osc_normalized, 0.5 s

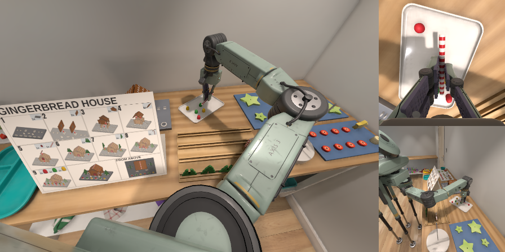R 798 44 915, 0 0 -100, -40 -91 0, 8. Base. Head 13 50. Camera 231 17 1344, 63 14 -77, 22 -98 0

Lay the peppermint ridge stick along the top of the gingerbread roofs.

[-0.115, 0.304, 0.144, -0.007, 0.000, -0.568, 0.86, 0.000, 0.000, 0.000, 0.000, 0.000]
